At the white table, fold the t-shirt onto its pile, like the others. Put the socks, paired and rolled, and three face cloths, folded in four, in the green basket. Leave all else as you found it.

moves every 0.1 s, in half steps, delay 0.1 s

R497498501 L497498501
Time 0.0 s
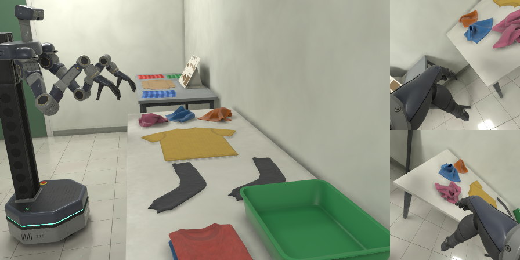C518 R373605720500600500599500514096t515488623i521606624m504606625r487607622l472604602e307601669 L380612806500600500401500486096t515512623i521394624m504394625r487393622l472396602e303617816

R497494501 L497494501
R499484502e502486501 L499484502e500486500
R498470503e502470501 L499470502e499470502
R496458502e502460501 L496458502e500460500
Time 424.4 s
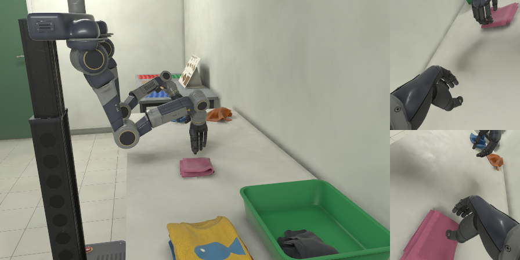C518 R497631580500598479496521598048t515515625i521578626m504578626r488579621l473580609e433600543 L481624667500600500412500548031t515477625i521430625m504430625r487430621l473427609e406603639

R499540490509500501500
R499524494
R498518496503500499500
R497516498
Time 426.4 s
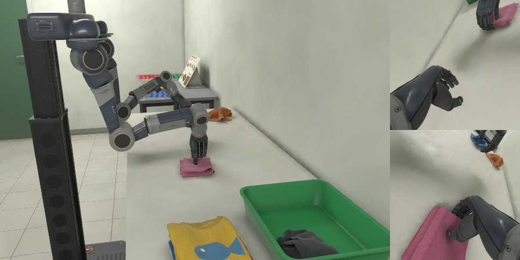C518 R497642578501599485496515599041t515517625i521573625m504572626r488574622l473576609e429601540 L481624667500600500412500548031t515477625i521430625m504430625r487430621l473427609e406603639

Rt500505500i500496500m500495500r500495500l500495500
R497502501t500506500i500495500m500494500r500495500l500495500
Rt500507500i500495500m500494500r500495500l500495500
R498504499t500508500i500495500m500494500r500495500l500495500
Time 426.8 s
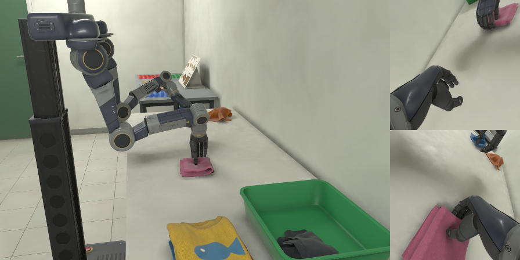C518 R497642578501599485496515599033t515518625i521567625m504565626r488568622l473569609e429601540 L481624667500600500412500548031t515477625i521430625m504430625r487430621l473427609e406603639

Rt500503500i500495500m500494500r500495500l500495500
R498502499t500502499i500495500m500494500r500495500l500495500
Ri500494500m500494499r500495500l500495500
Ri500494500m500493499r500495500l500495500
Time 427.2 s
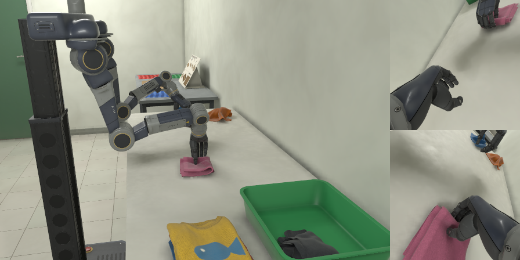C518 R497642578501599485496515599024t515520625i521561626m504558626r488562622l472563609e429601540 L481624667500600500412500548031t515477625i521430625m504430625r487430621l473427609e406603639

Ri500494500m500494500r500495500l500495500
Ri500493500m500494500r500495500l500495500
Ri500493499m500493499r500495500l500495500
Ri500492498r500495500l500495500
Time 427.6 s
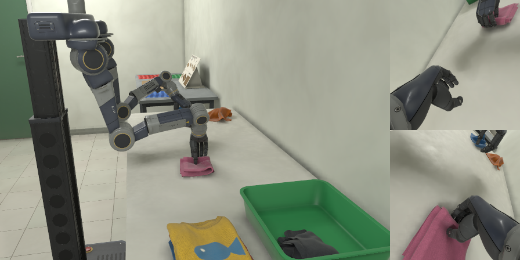C518 R497642578501599485496515599019t514519625i521555627m504552627r488555622l472557609e429601540 L481624667500600500412500548031t515477625i521430625m504430625r487430621l473427609e406603639

Rt501515498i499492497m501496498r500493500l500494500
Rt502526495i499490496m501494497
R498504499t503533491i498487494m501492496
R498504499t504530491i498486494m501491496
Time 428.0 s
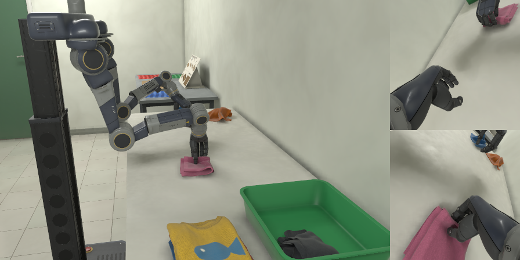C518 R497642578501599485496515599010t514523624i521548625m504548626r487548622l472550609e429601540 L481624667500600500412500548031t515477625i521430625m504430625r487430621l473427609e406603639

Rt504530490i497486493
Rm500491495
R498502499t503530490i498486493
hold
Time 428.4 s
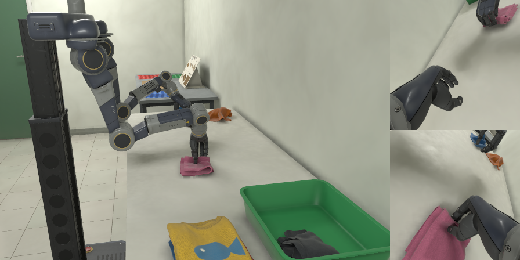C518 R497642578501599485496515599007t514526624i521548625m506548626r487547622l472549609e429601540 L481624667500600500412500548031t515477625i521430625m504430625r487430621l473427609e406603639

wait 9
R498504499
hold
hold
hold
R498486499502506501500
R499472497502514501500
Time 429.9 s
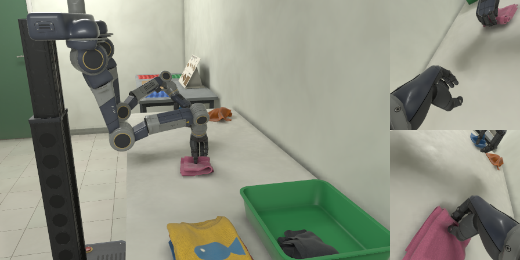C518 R497641578500599485497515599007t514526624i521548625m505548626r487547622l472549609e430601540 L481624667500600500412500548031t515477625i521430625m504430625r487430621l473427609e406603639

R500464496503518499500
R502458494501518498500
R504452490500520500500
R506450487500522500500
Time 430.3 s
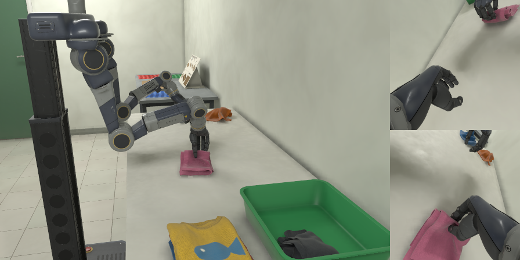C518 R498633577499599486510514599007t513527624i521548625m505548626r487547622l472549609e429601540 L481624667500600500412500548031t515477625i521430625m504430625r487430621l473427609e406603639

R511448483500524500500
R514446478500526500500
R516446475500526500500
R521446471500528500500
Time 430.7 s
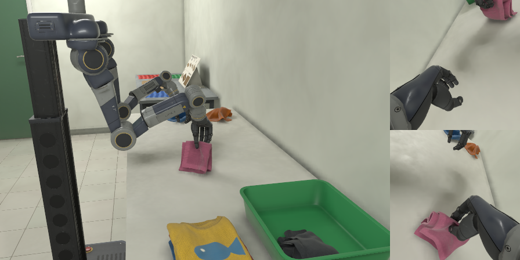C518 R500621573496599487529514595006t512527624i521548625m505549626r487548622l472549609e431601541 L481624667500600500412500548031t515477625i521430625m504430625r487430621l473427609e406603639

R524448466500528500500
R526450462500528500500
R529452459500530500500
R531454456500532500500
